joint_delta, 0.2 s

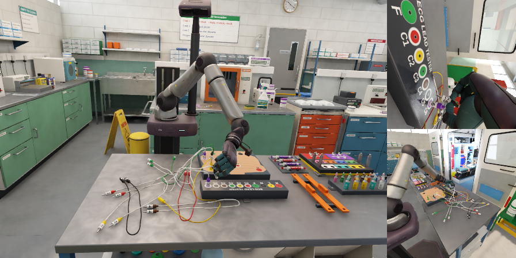R joints -44 51 -8 84 -74 53 64, 616 195 89, 16 -75 -64, 98 18 3, 0, tips 20 34 106, 19 55 108, 7 45 63, -10 43 56, -22 42 50. Torso joints 699. Base. Camera 1384 43 506, -95 8 -30, 7 100 5

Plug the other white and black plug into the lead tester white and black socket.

R501500500500500499499499t501508496i501493496m500500500r500500500l501499501 B500500500
